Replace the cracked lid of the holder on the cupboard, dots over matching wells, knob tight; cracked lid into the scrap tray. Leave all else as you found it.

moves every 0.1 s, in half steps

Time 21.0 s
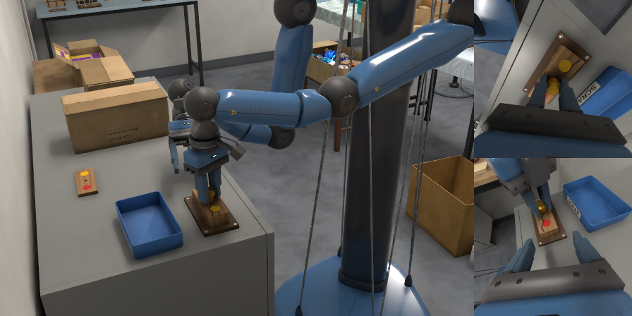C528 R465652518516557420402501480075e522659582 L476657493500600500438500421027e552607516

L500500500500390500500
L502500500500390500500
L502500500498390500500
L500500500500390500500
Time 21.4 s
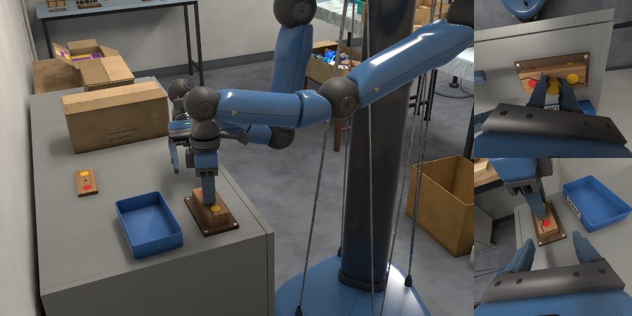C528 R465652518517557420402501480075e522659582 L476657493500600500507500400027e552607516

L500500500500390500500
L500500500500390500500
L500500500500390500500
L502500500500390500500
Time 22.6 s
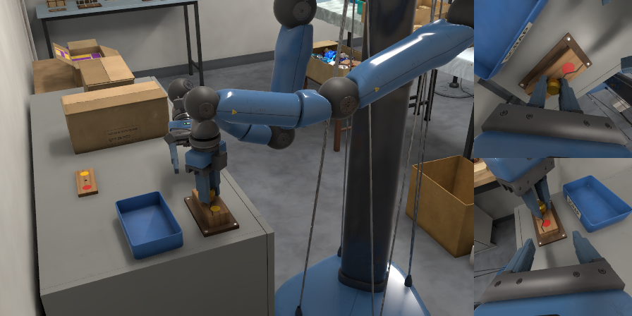C528 R465652518516557420402501480075e522659582 L476657493500600500545500589027e552607516

L502500500500396500500
L502500500500436500500
L500500500500478500500
hold
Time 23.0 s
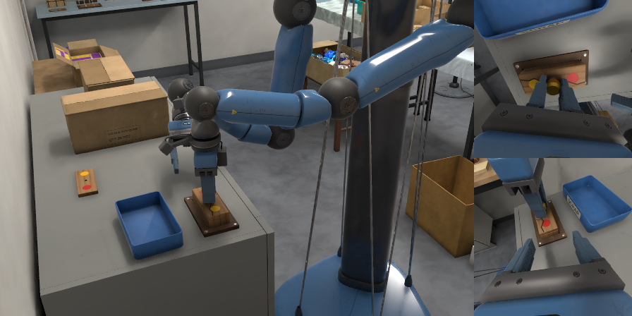C528 R465652518516557420402501480075e522659582 L476657493500600500497500600027e552607516

hold
L502500500500500500510
L502500500500502500508
hold
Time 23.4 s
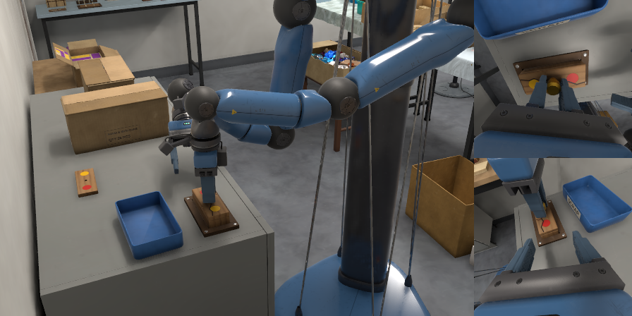C528 R465652518517557420402501480075e522659582 L476657493500600500498500600027e552607516

L500500500500510500500
L500500500500548500500
L500498500500588500500
L500498500500606500500
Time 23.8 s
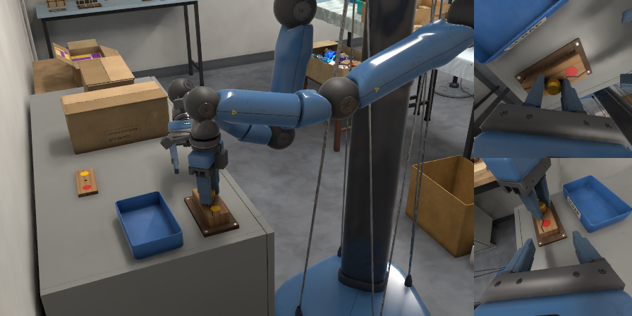C528 R465652518517557420402501480075e522659582 L476657493500600500532500595035e552607516

L500500500500608500500
L500500500500608500500
L500500502500610500500
L500498502500610500500
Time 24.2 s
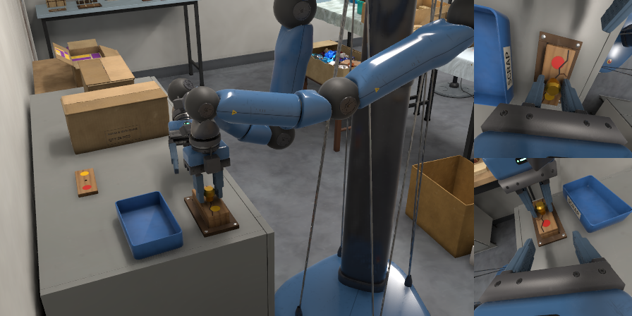C528 R465652518516557420402501480075e522659582 L476657493500600500595500530035e552607516

L500498500500610500500
L500500500500610500500
L500500500500610500500
L502500500500608500500
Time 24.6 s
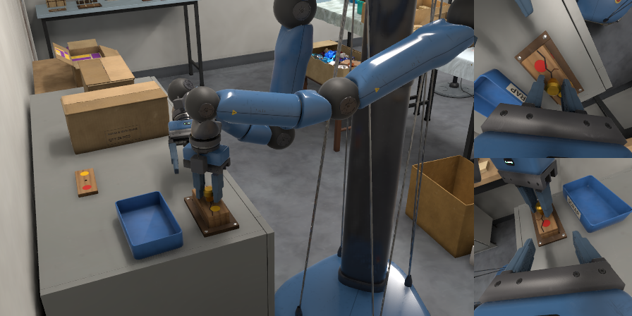C528 R465652518516557420402501480075e522659582 L476657493500600500587500450035e552607516

L502498500500608500500
L500498500500610500500
L500498500500610500500
L500500500500608500500
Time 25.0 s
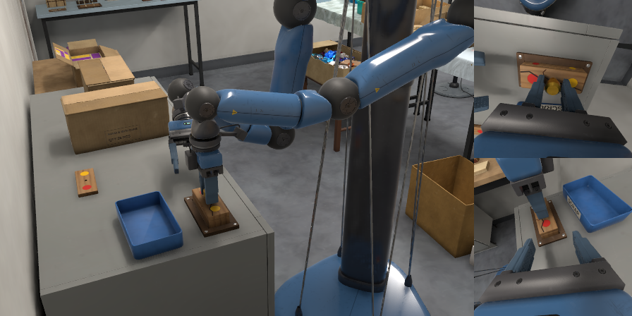C528 R465652518516557420402501480075e522659582 L476657493500600500522500402035e552607516

L500500500498610500500
L500500500498610500500
L500500502500608498500
L500498500500608498500
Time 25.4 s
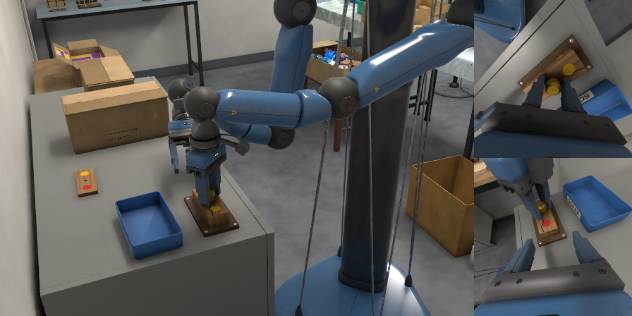C528 R465652518516557420402501480075e522659582 L476657493500600500443500418035e552607516

L500498500500610500500
L502500500500610500500
L502500500500610500500
L500500500500610500500
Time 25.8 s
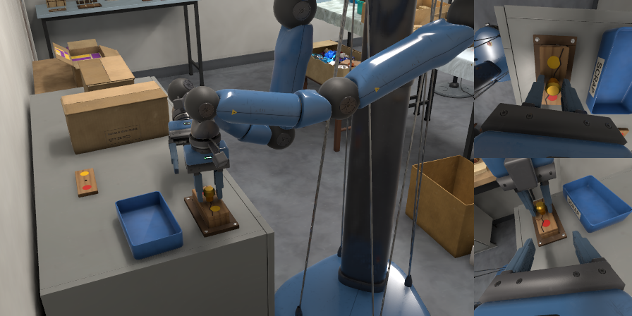C528 R465652518516557420402501480075e522659582 L476657493500600500403500477035e552607516

L500500500500610500500
L500500500500608500500
L500500502500602500480
L500498502500566500500
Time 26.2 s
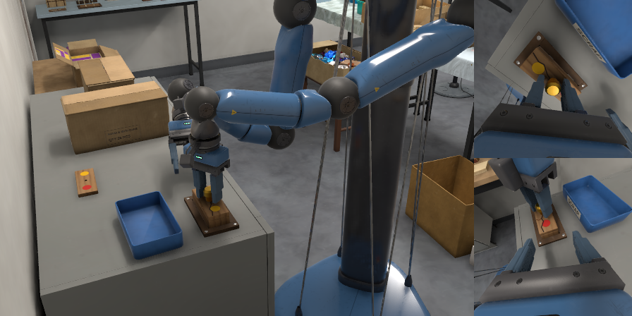C528 R465652518516557420402501480075e522659582 L476657493500600500419500559035e552607516

L500498500500518500500
L500500500500460500500
L502500500500412500500
L502500500500392500500
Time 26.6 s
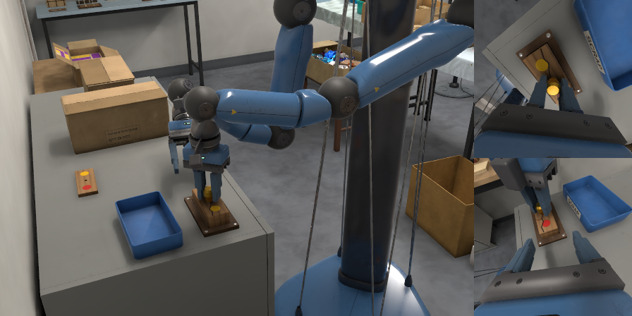C528 R465652518516557420402501480075e522659582 L476657493500600500403500524027e552607516

L500500500500390500500
L500500500500390500500
L500500500500390500500
L500500500500390500500
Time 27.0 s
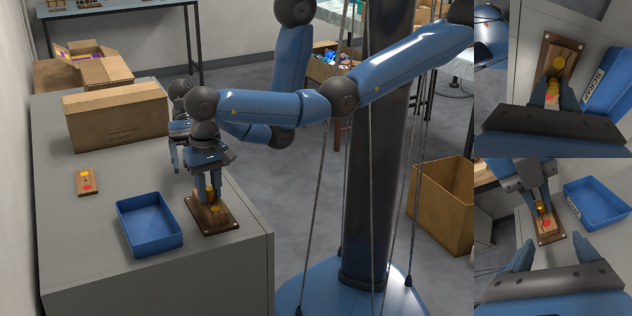C528 R465652518516557420402501480075e522659582 L476657493500600500412500453027e552606516

L500500500500390500500
L500500500500390500500
L502500500500390500500
L502500500500390500500
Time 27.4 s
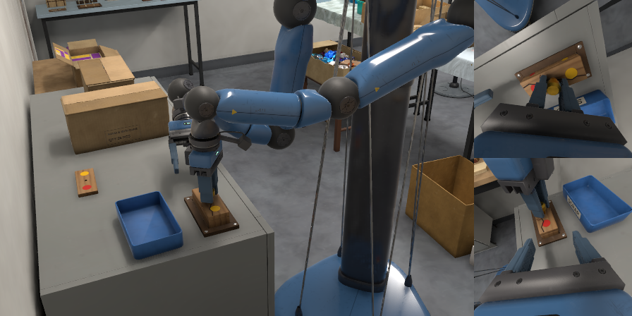C528 R465652518516557420402501480075e522659582 L476657493500600500486500401027e552607516

L500500500500390500500
L500500500500390500500
L500500500500388500500
L500500500500388500500
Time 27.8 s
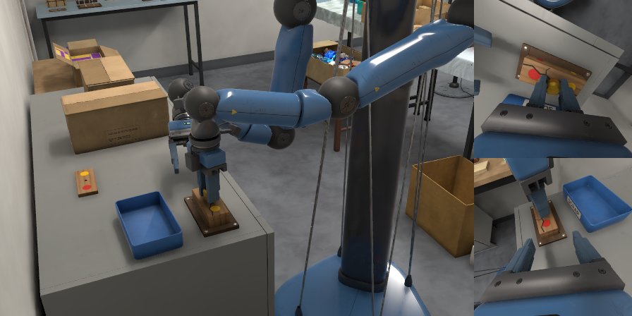C528 R465652518516557420402501480075e522659582 L476657493500600500564500423027e552607516

L500500500500390500500
L502500500500390500500
L502500500500390500500
L502500500500390500500
